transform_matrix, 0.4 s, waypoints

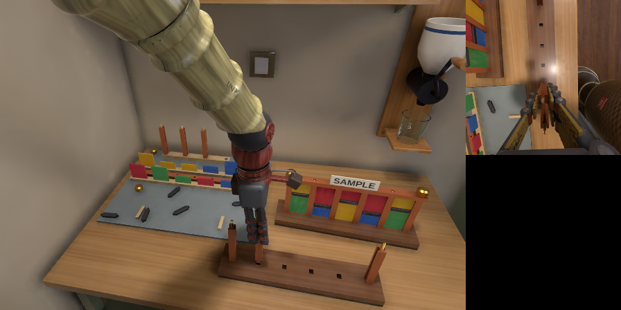R 488 26 961, 6 -7 -100, -88 -48 -1, 17. Base. Camera 119 -228 1490, 61 55 -57, 66 -75 -2
matrix: 0.481 -0.875 0.056 0.488 -0.872 -0.484 -0.074 0.026 0.092 -0.013 -0.996 0.961; gripper: 0.017
base: 0.000 0.000 0.000

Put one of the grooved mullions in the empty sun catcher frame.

matrix: 0.477 -0.877 0.061 0.488 -0.873 -0.481 -0.078 0.027 0.097 -0.016 -0.995 0.945; gripper: 0.009
